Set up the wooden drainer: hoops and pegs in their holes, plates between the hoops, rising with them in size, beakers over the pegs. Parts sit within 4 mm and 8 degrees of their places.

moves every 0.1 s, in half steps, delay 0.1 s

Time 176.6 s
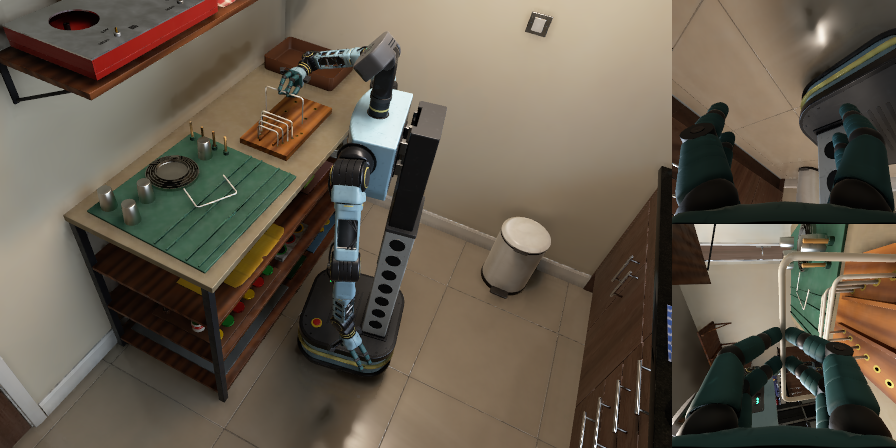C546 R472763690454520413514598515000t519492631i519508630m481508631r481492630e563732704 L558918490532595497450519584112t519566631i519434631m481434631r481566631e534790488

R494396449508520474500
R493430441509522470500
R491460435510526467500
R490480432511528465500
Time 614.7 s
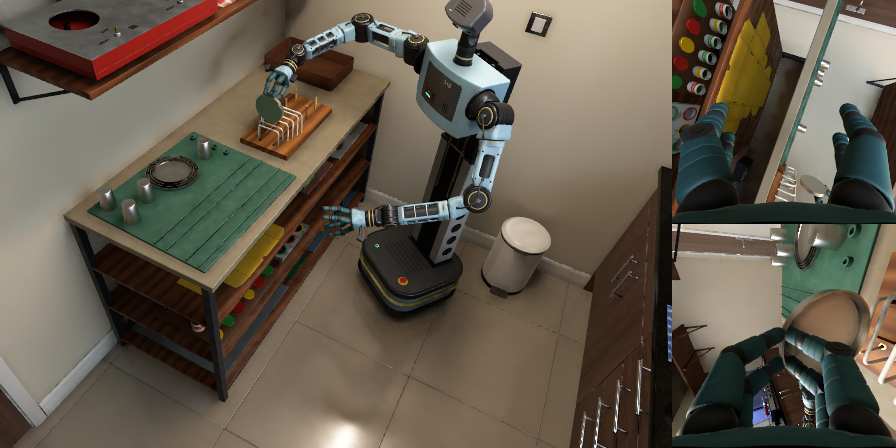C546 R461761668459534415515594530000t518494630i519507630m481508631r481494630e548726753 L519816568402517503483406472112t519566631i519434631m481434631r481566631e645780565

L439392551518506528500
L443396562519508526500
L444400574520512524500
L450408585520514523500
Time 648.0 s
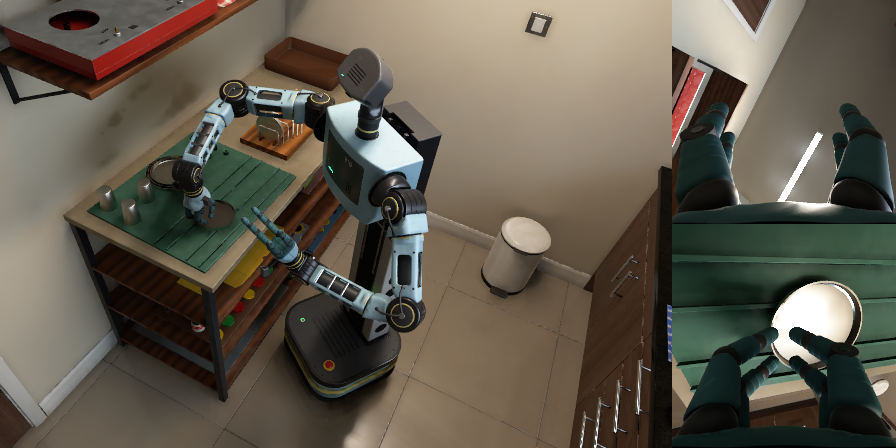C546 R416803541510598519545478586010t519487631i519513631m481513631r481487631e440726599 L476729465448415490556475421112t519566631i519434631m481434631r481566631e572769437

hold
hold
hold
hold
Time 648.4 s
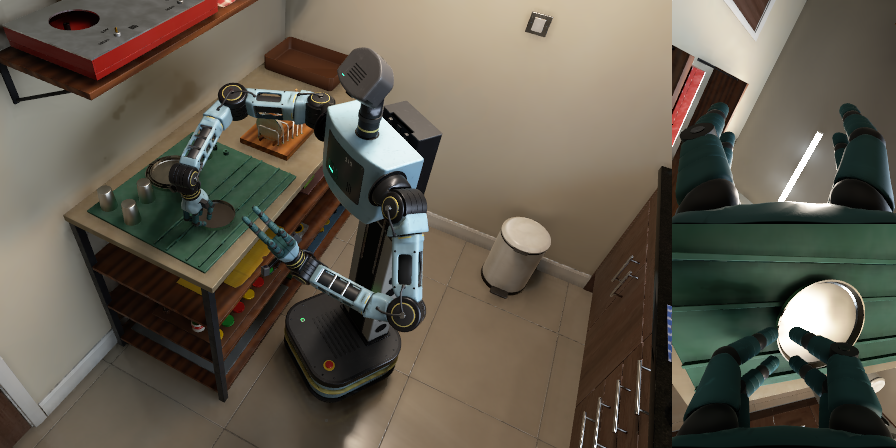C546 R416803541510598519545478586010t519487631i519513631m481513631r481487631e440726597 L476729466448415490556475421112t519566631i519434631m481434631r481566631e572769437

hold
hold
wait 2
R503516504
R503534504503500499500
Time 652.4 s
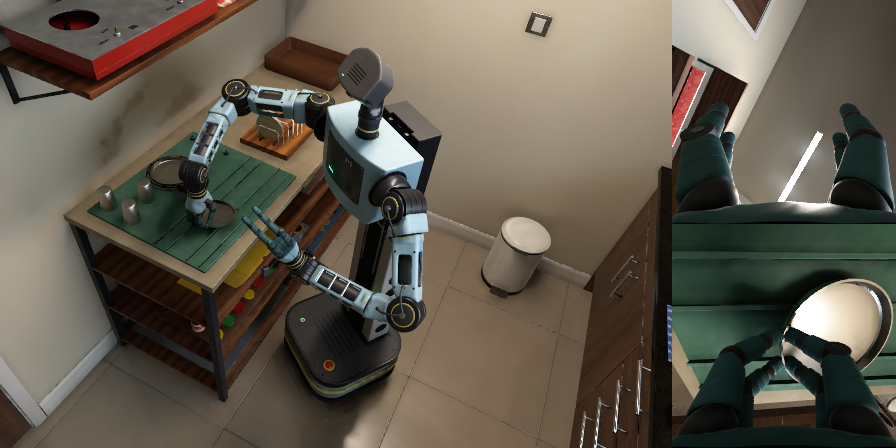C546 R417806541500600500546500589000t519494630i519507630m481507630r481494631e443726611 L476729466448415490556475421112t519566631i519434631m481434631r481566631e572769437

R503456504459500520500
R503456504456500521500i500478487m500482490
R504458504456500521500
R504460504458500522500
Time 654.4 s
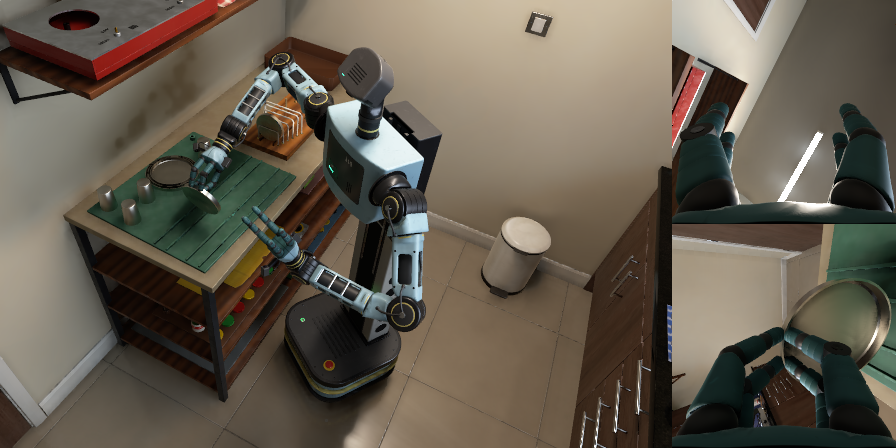C546 R417765542459547422521588542000t519494630i519507630m481507630r481494631e476722650 L476729466448415490556475421112t519566631i519434631m481434631r481566631e572769437

hold
Rt500513494m500482491
hold
hold
B499499500
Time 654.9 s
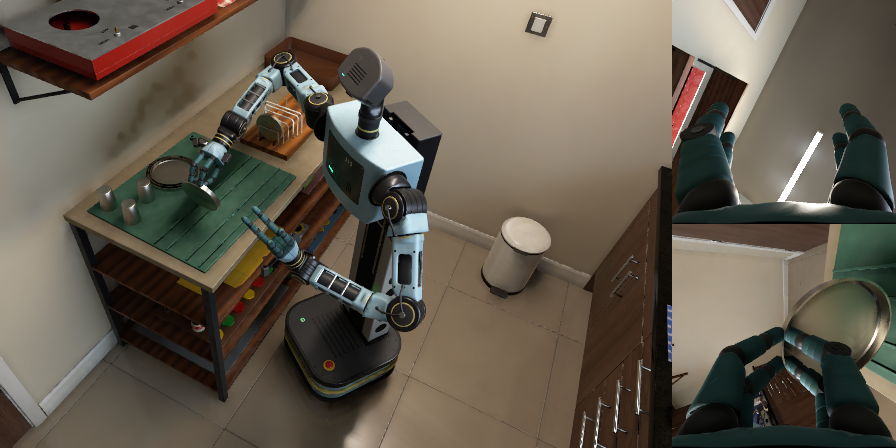C546 R417764541459547422521588542000t519494630i519507630m481507631r481494630e476722650 L476729466448415490556475421112t519566631i519434631m481434631r481566631e572769437

B495498500
B488495500
B481492499
Ri500477486 B476489499
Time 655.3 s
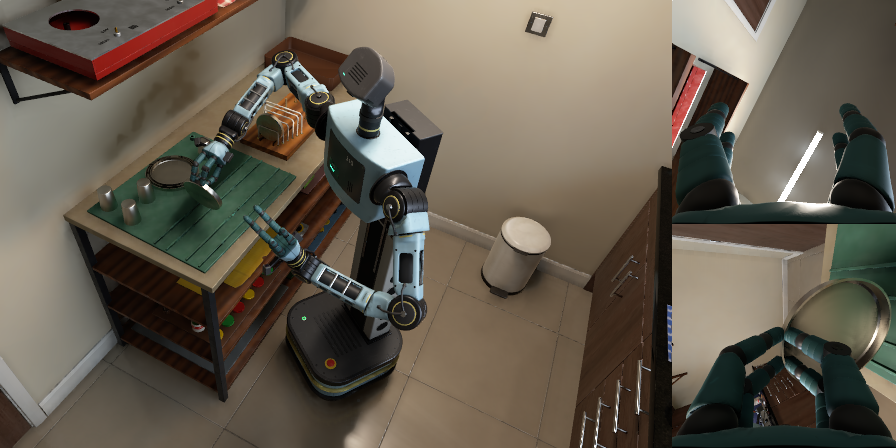C546 R421764546458547422521588542000t519494630i519507630m481507631r481494630e479722655 L479729471448415490556475421112t519566631i519434631m481434631r481566631e575769441

B470487499
B465485499
B460483498
B455481498
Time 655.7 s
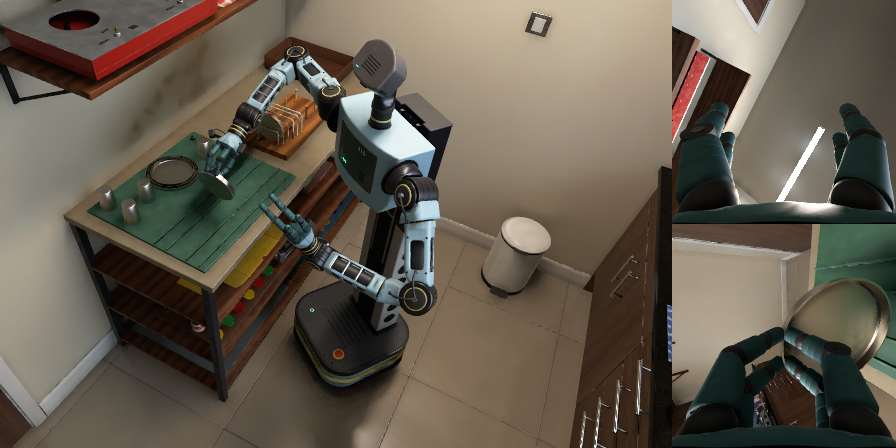C546 R431764561458547422522588541000t519494630i519507630m481507631r481494630e490722668 L490729485448415491556475421112t519566631i519434631m481434631r481566631e585769454

B450479498
B447477498
B443475498
B440474498
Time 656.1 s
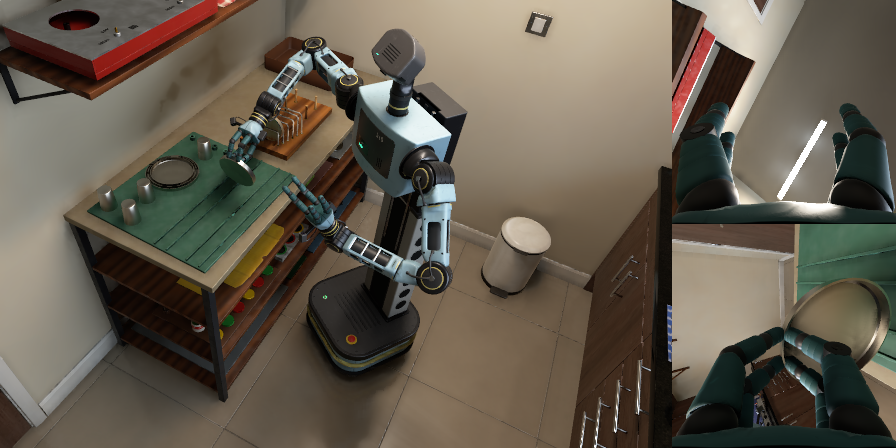C546 R445764580458547422522588541000t519494630i519507630m481507631r481494630e506722688 L503729504448415491556475421112t519566631i519434631m481434631r481566631e599769474

B438473498
B436472498
B435472498
B434472497
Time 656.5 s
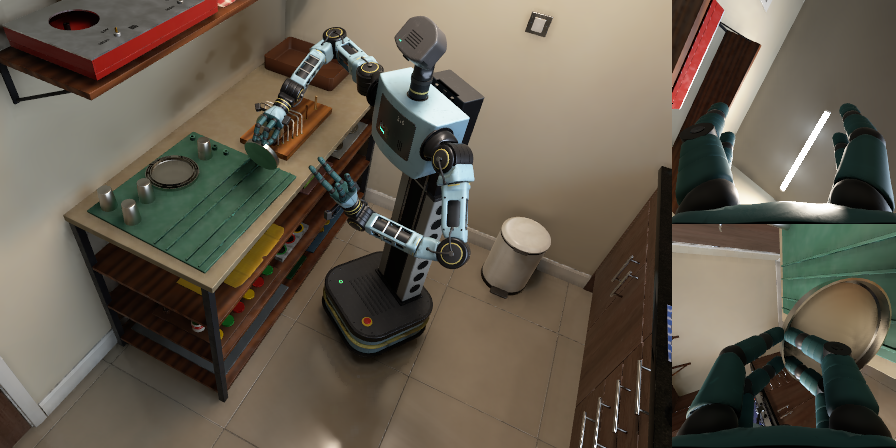C546 R466764608457547423522588541000t519494630i519507630m481507631r481494630e525722713 L524729532448415491555475420112t519566631i519434631m481434631r481566631e617769498

B434472497
B434472497
B435472498
B437472498
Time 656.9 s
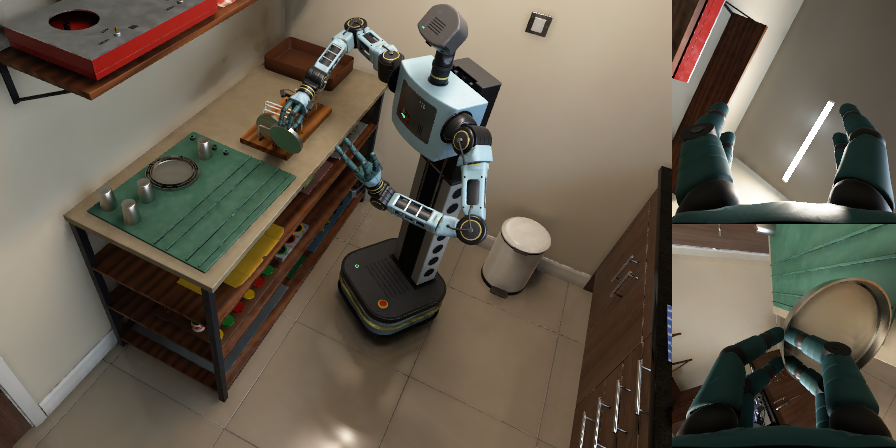C546 R486764634457547423522588541000t519494630i519507630m481507631r481494630e545722738 L543729557448415492554475420112t519566631i519434631m481434631r481566631e636769522

B439473498
B442475498
B445477498
R502498496500498500500i500476485m500483492 B449478498
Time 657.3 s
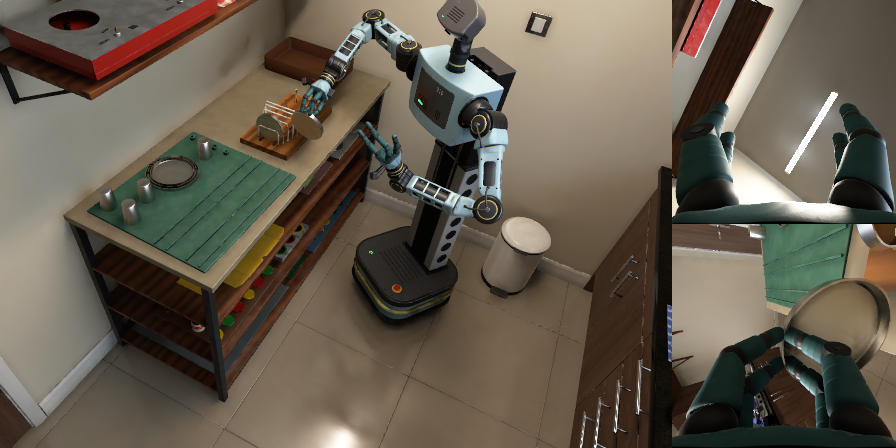C546 R503764656456547423523589541000t519494630i519507630m481507631r481494630e563722760 L559729579448415492554475420112t519566631i519434631m481434631r481566631e652769544

B453480498
B457482498
B462484499
B468486499
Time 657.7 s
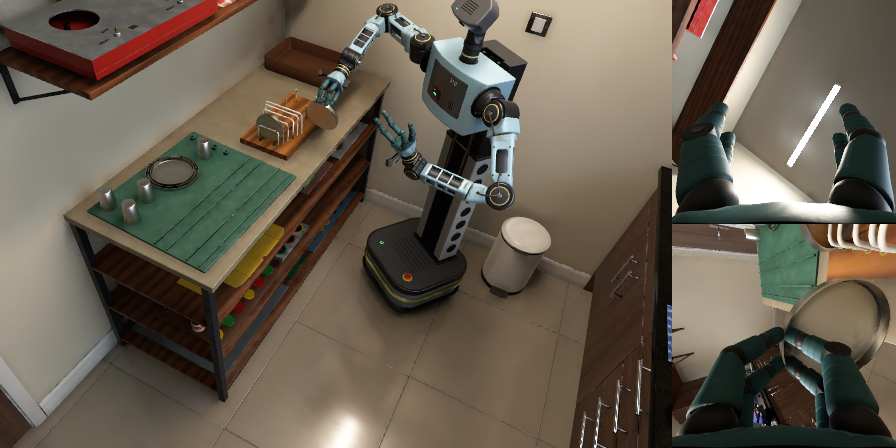C546 R514764671456546423523589541000t519494630i519507630m481508631r481494630e577722777 L570729593448415492554475419112t519566631i519434631m481434631r481566631e665769560

B474488499
B479491499
B485493500
B491496500
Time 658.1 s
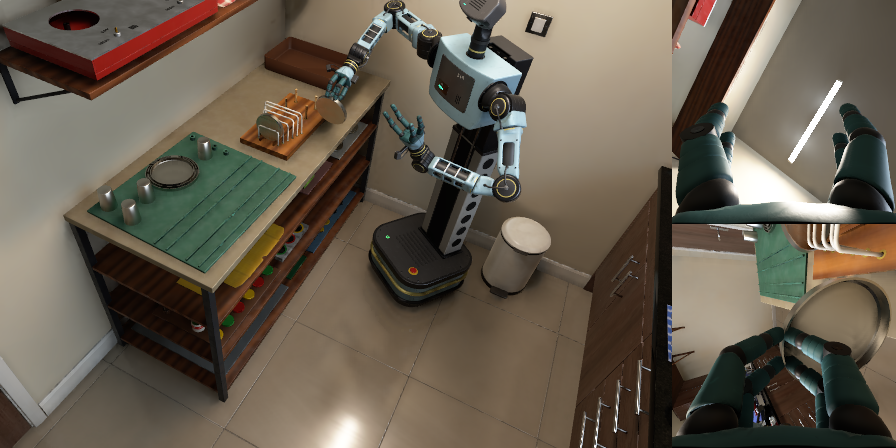C546 R521763680456546423523589541000t519494630i519507630m481508631r481494630e583722785 L577729602448415492553475419112t519566631i519434631m481434631r481566631e671769568

hold
hold
R489474495 L475516491502494490500
R477446498497500501500 L448530488502488481500
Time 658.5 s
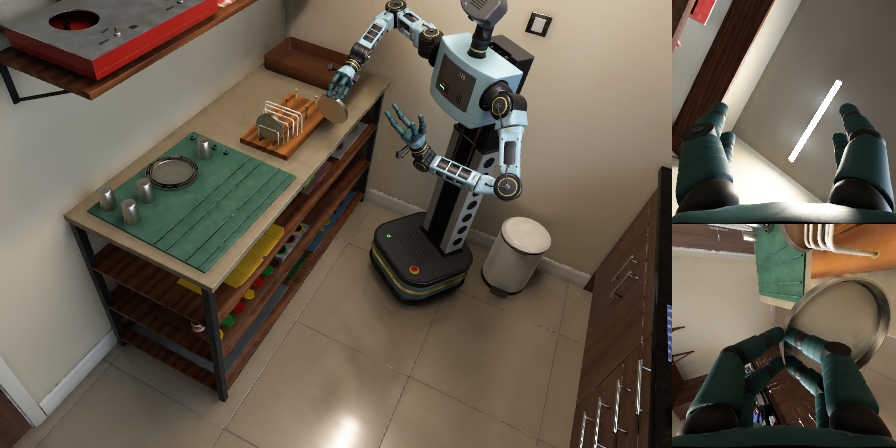C546 R520763679456547423523588541000t519494630i519507630m481508631r481494630e584722786 L576729601447416492554474420112t519566631i519434631m481434631r481566631e672770569

R463414499495498502500 L424546488504482471500
R452396500492498503500 L408558490506480463500
R435398497491496505500 L398568494504482456500
R419412495489496506500 L393574498503484453500
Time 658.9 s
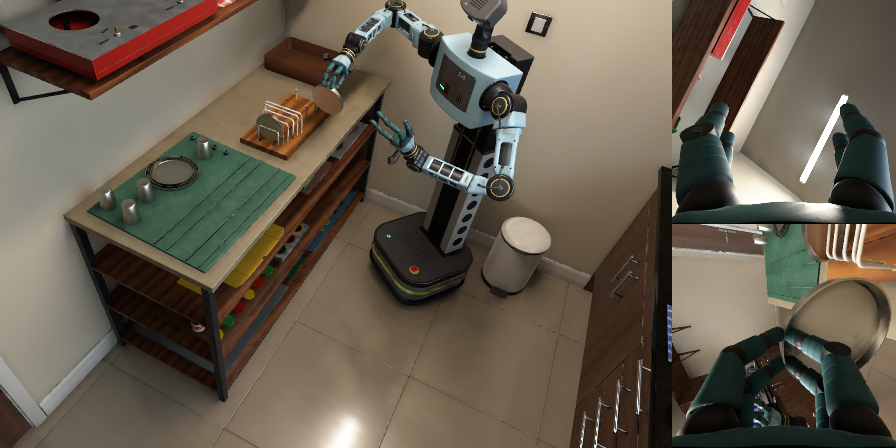C546 R512748679457544421521590538000t519494630i519507630m481508631r481494630e581722784 L561738600434427484556466425112t519566631i519434631m481434631r481566631e666775574

R400440493488496508500 L394578507502488451500
R383468492486496507500 L394578516502490451500
R372486493483496508500 L397578529500494452500
R365498492483496508500 L400578538498500451500
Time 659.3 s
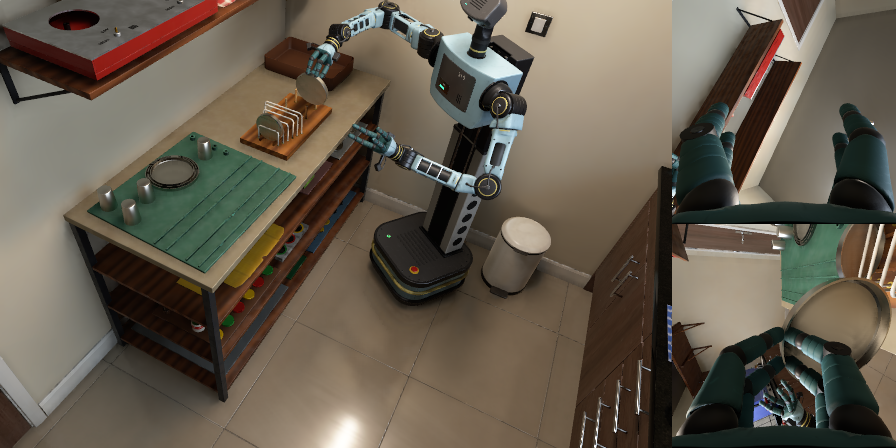C546 R494741678458536417517593532000t519494630i519507630m481508631r481494630e571723778 L543751602418446479550452428112t519566631i519434631m481434631r481566631e658780582

R367510493483498510500 L404578549495504452500
R374520492485498509500 L408576560495508452500
R390536490488500508500 L414572569494512454500e439504543
R411550489489500506500 L418568580494516456500
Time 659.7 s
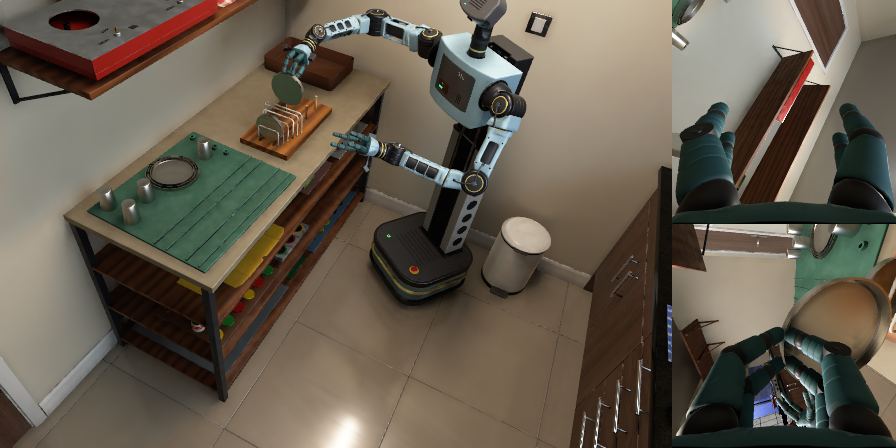C546 R470744677459526413511596524000t519494630i519507630m481508631r481494630e560728766 L525766613406472483531437429112t519566631i519434631m481434631r481566631e649782590

R441560485 L425562589492520459500
R466564483e476534452 L430556598491524461500
R485552485499502502500t499512494i501476484m501483492r501520489e487520470 L438550608490528465500
R496536489 L444542615491530467500
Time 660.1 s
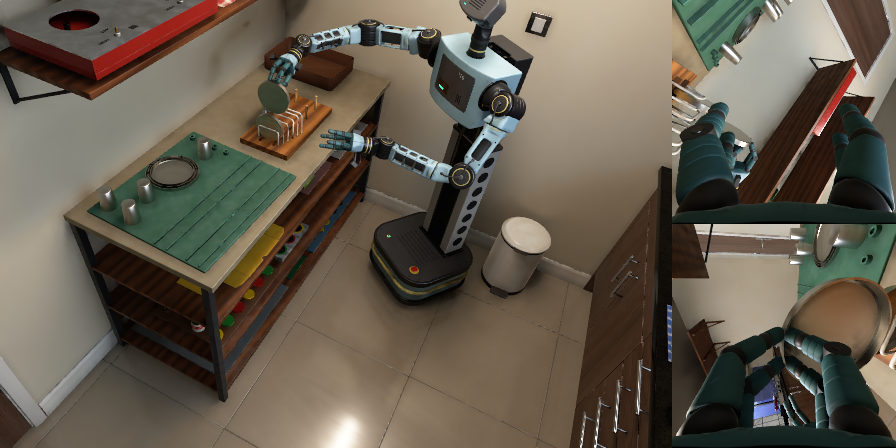C546 R464752674459523412510597521000t519494630i519507630m481508631r481494630e555734758 L514775627401489495511430430112t519566631i519434631m481434631r481566631e638780597

R501520494 L451534620489534471500
L456526623490534474500
L466518616490534478500
L476510603492530483500
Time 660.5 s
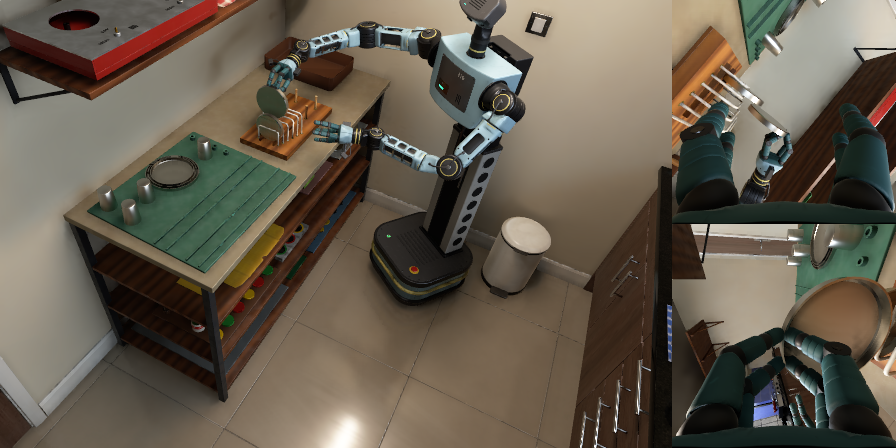C546 R463755674458523412510597521000t518494630i519506630m481508631r481494631e555735757 L505781650401506515486426435112t519566631i519434631m481434631r481566631e627775601

L487504569
L496500538496512494500
hold
hold
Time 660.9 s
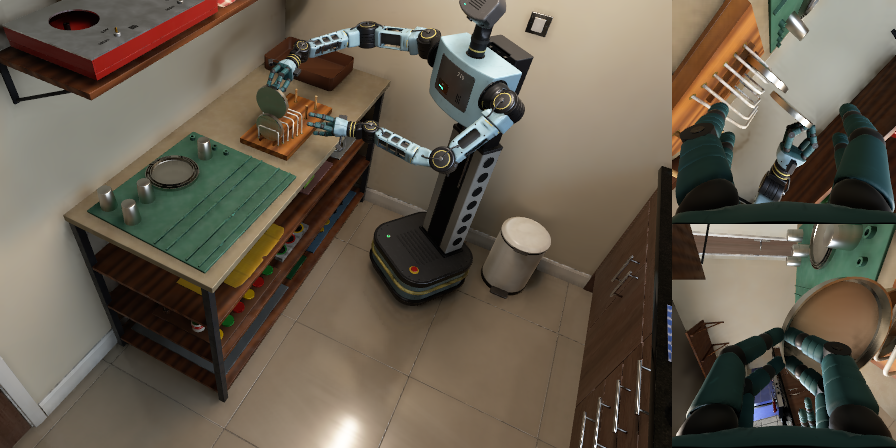C546 R463755674458523412510597521000t518494630i519506630m481508631r481494631e555735757 L504782656403509522479425437112t519566631i519434631m481434631r481566631e622771603

hold
L503498499
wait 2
R507496499
hold
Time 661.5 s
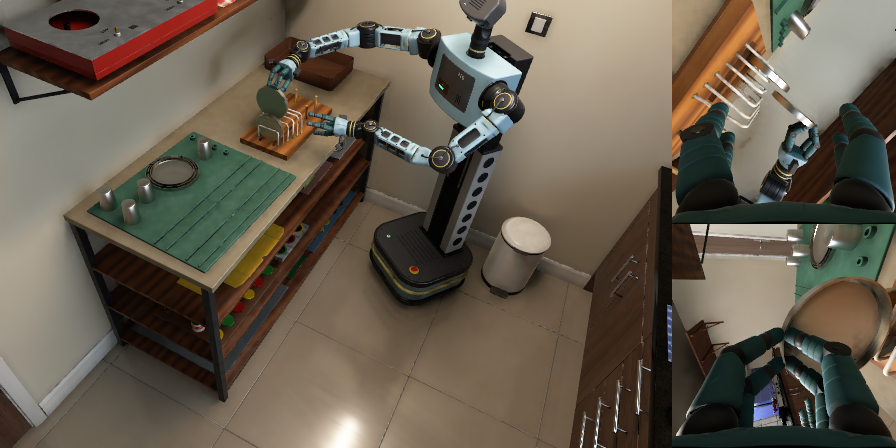C546 R463755674458523412510597521000t518494630i519506630m481508631r481494631e555735757 L504782657403510522478425438112t519566631i519434631m481434631r481566631e622771602

hold
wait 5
R504500500
R504504500498500499500
R504506502
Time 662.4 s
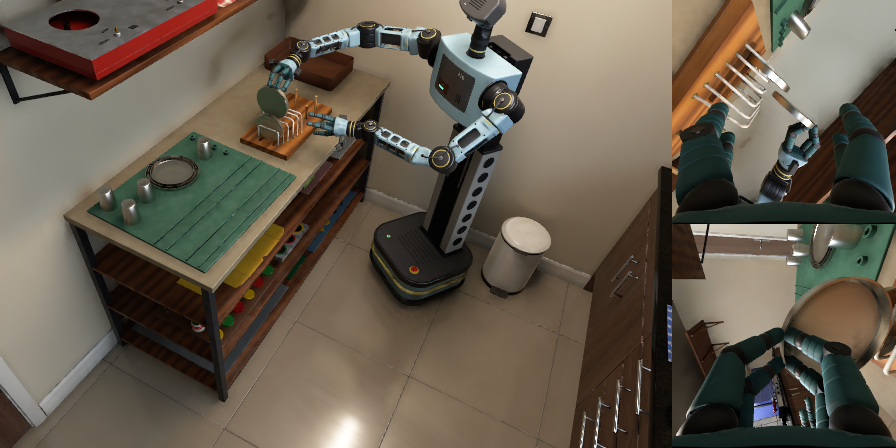C546 R464755674458523412510597521000t518494630i519506630m481508631r481494631e555735757 L504782657403510522478425438112t519566631i519434631m481434631r481566631e622771602

R504508502497500497500
R504508502
R504510502497500497500
R504510502
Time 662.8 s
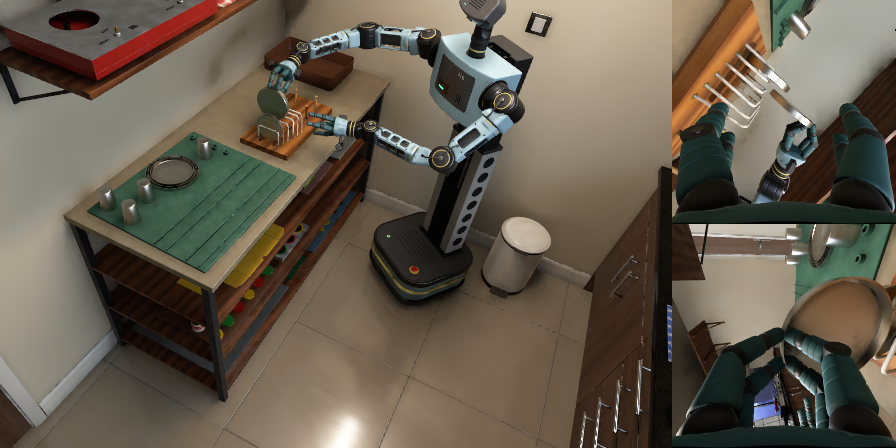C546 R464757674459523412512597520000t518494630i519506630m481508631r481494631e555736757 L504782657403510522478425438112t519566631i519434631m481434631r481566631e622771602

R504508500
R504506500
R503506499
R503506499
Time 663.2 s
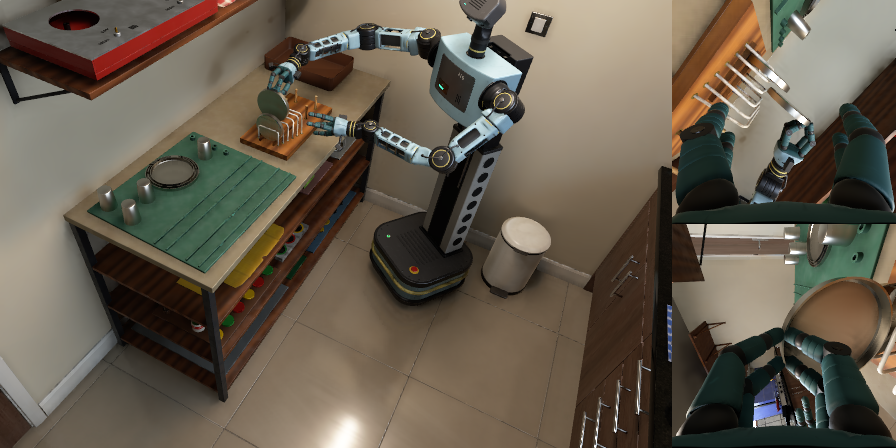C546 R464759674459522412513597519000t518494630i519506630m481508631r481494631e555737757 L504782657403510522478425438112t519566631i519434631m481434631r481566631e622771602

R504506500
R504506500
R504506500
R503506499
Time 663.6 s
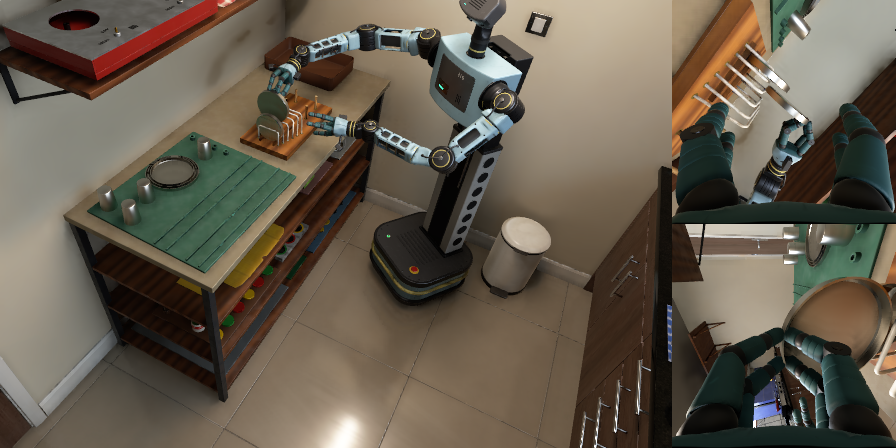C546 R464761674459522412513597519000t518494630i519506630m481508631r481494631e555737757 L504782657403510522478425438112t519566631i519434631m481434631r481566631e622771602

R503506499
R504506500
R504506500
R505506498
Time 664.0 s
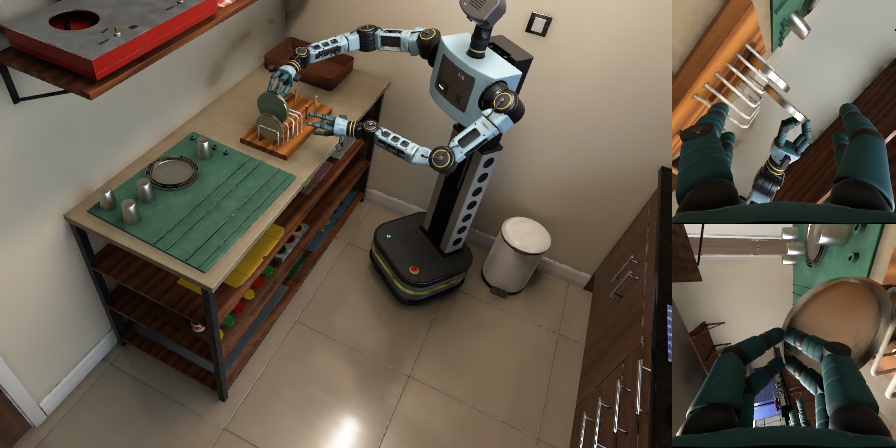C546 R464762674459522412512597519000t518494630i519506630m481508631r481494631e555738756 L504782656403510522478425438112t519566631i519434631m481434631r481566631e622771602

R505508498
hold
R503504499
R503500499
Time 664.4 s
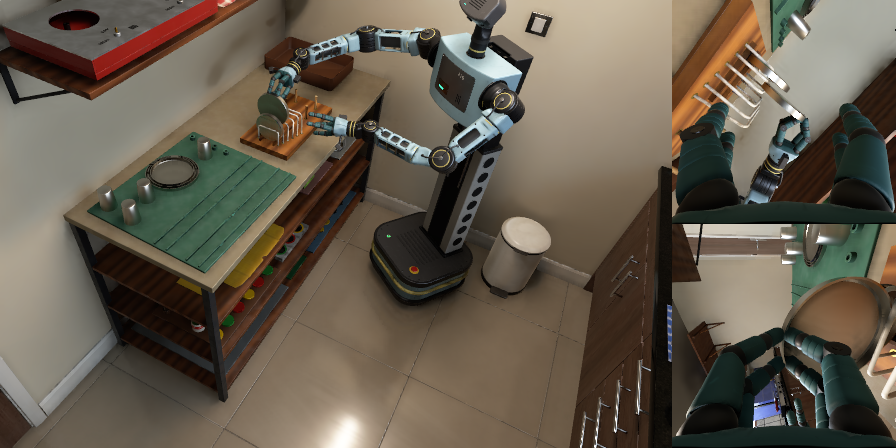C546 R464764674459522412513597519000t518494630i519506630m481508631r481494631e555739756 L504782657403510522478425438112t519566631i519434631m481434631r481566631e622771602

hold
hold
R504508500
R506520501
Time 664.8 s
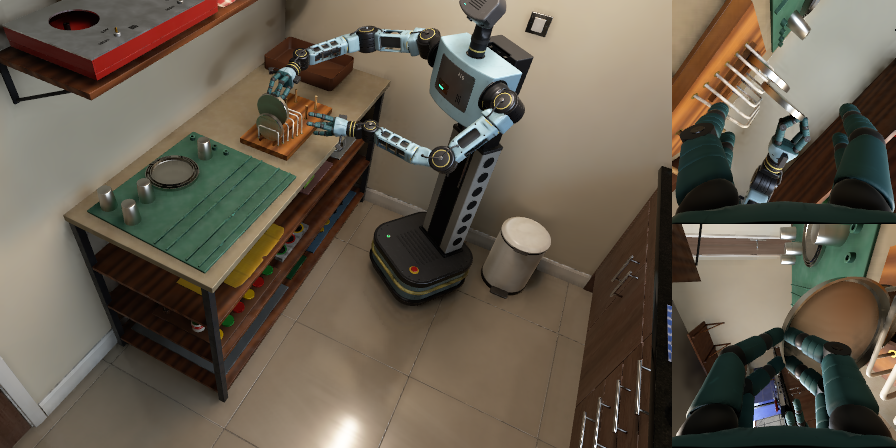C546 R464765674459522412513597519000t518494630i519506630m481508631r481494631e555739756 L504782657403510522478425438112t519566631i519434631m481434631r481566631e622771602

R506534501
R505544502500498500500
R504552502
R504554500
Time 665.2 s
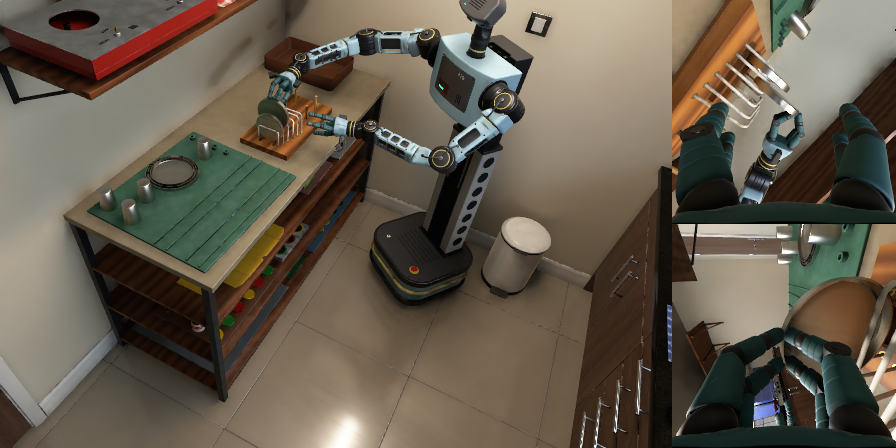C546 R464772675460522411512597519000t518494630i519506630m481508631r481494631e555742754 L504782657403510522478425438112t519566631i519434631m481434631r481566631e622771602

R503544499
R504532500
R504520500
R505510498
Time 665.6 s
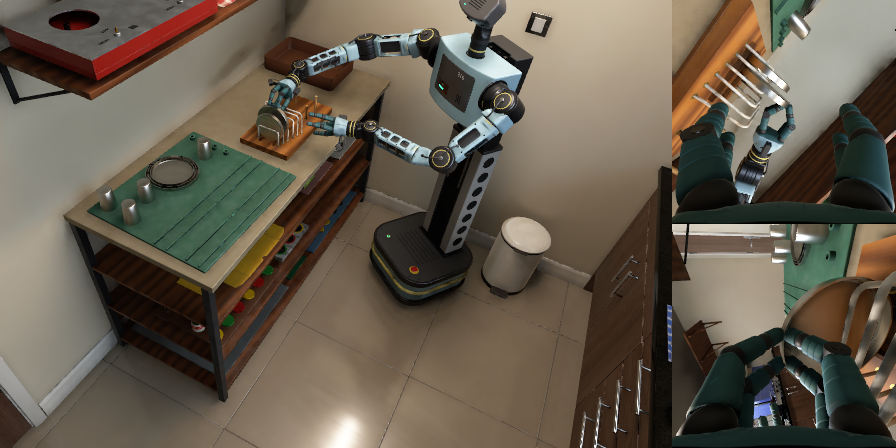C546 R464778675460522411513597519000t518494630i519506630m481508631r481494631e555746752 L504782657403510522478425438112t519566631i519434631m481434631r481566631e622771602

R503504497
hold
hold
hold
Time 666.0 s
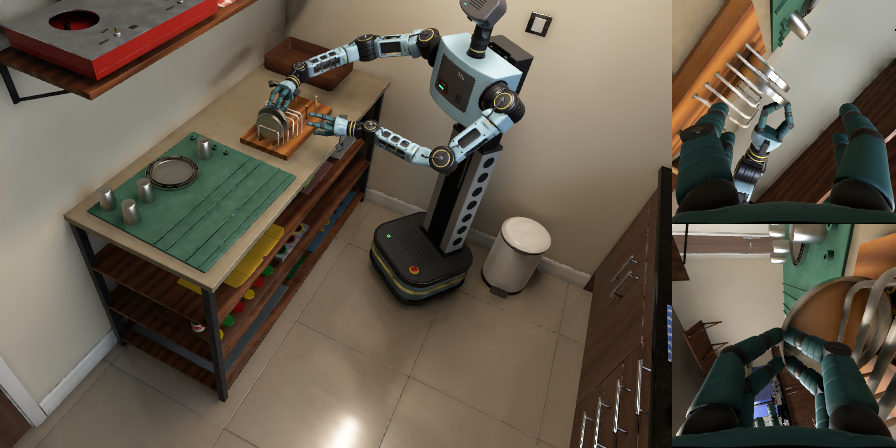C546 R464778674460522411512597519000t518493630i519506630m481508631r481494631e555746751 L504782657403510522478425438112t519566631i519434631m481434631r481566631e622771602

R504500502
hold
R504500502499502502500
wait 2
R504500500500500500500
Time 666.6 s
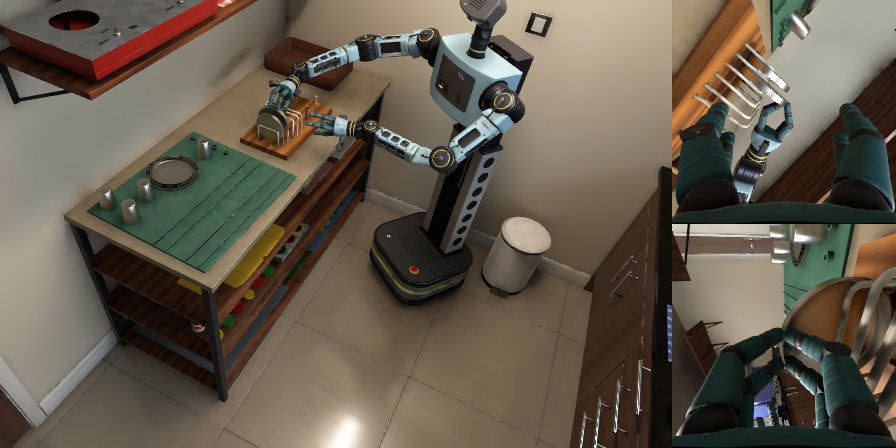C546 R464778675459522411512598518000t518493630i519506630m481508631r481494631e556747752 L504782657403510522478425438112t519566631i519434631m481434631r481566631e622771603

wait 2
Rt501509496i500481489m500487495r500515492
Rt500503499i500493497m500496499r500505498
Rt500499500i500501500m500501500r500499500
Rt500497500i500503500m500503500r500497500
Rt500496500i500505500m500505500r500496500
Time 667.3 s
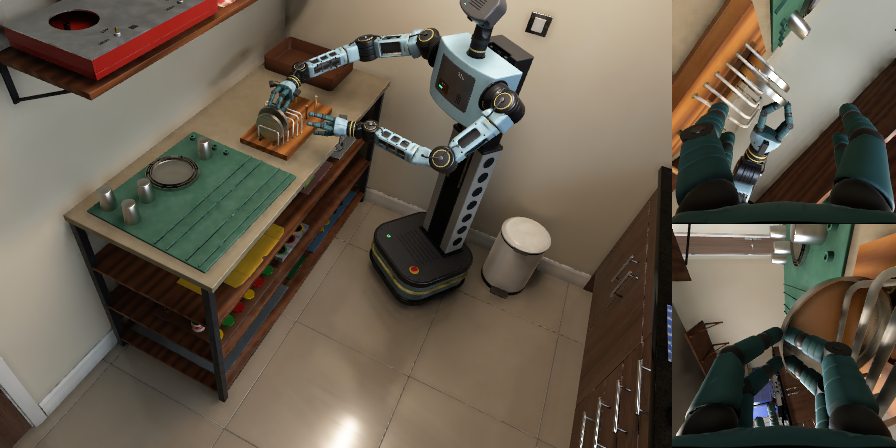C546 R464779675459522411512598518002t519490631i519508630m481510631r481491631e556747752 L504782657403510522478425438112t519566631i519434631m481434631r481566631e622771603

Rt500494500i500507500m500506499r500493499
Rt500494500r500493500
Rt500497500r500496500
Ri500502501m500501500
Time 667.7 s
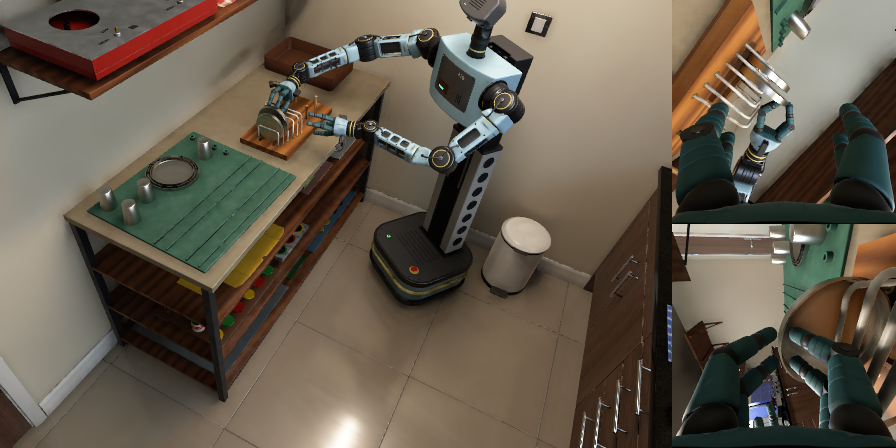C546 R464779675459522411512598518014t519484631i519514630m481515631r481485631e556747752 L504782657403510522478425438112t519566631i519434631m481434631r481566631e622771602

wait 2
R504498502501500498500
R505498504503500497500
R506496507505500498500
R507496508508500497500
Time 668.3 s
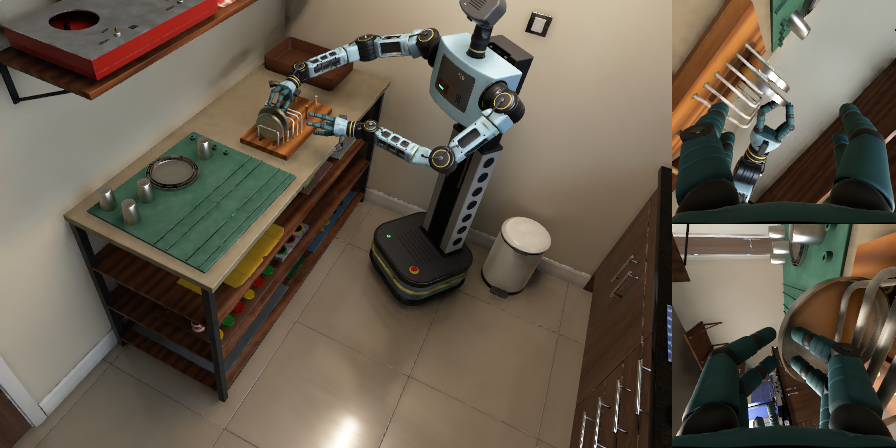C546 R464779675459523412513597519015t519485631i519515631m481515631r481485631e556746752 L504782656403510522478425438112t519566631i519434631m481434631r481566631e622771602

R507496508509500495500
R509496510511500496500
R510496511511498496500
R512490518511500496500
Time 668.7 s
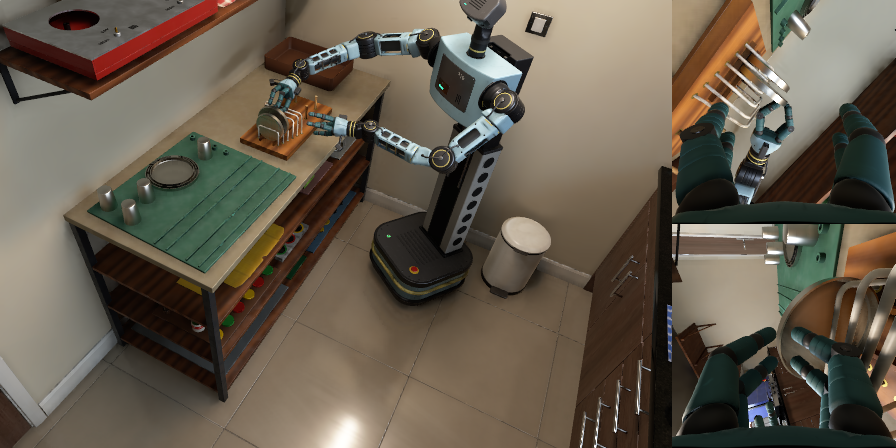C546 R465779677460529413516596525015t519485631i519515631m481515631r481485631e556743755 L504782657403510522478425438112t519566631i519434631m481434631r481566631e622771602

R516474527508500497500
R521456536
R521436536
R518432532
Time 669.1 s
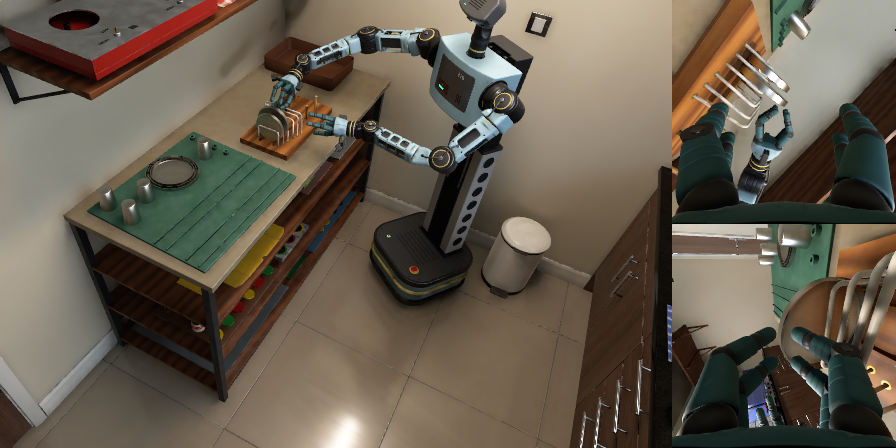C546 R467774681460533414517594528015t519485631i519515631m481515631r481485631e558738761 L504782657403510522478425438112t519566631i519434631m481434631r481566631e622771602

R513448519
hold
R504488502
hold
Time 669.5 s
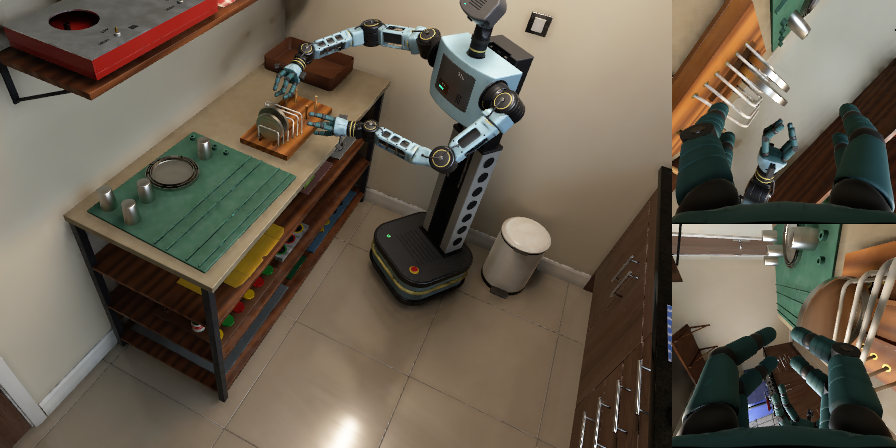C546 R469767685461533414517594528015t519485631i519515631m481515631r481485631e559735764 L504782657403510522478425438112t519566631i519434631m481434631r481566631e622771602

hold
hold
R504474500t500494500i500506500m500506500r500494500 L517502466498490504500
R504450500t500482500i500518500m500518500r500482500 L530504432496478509500
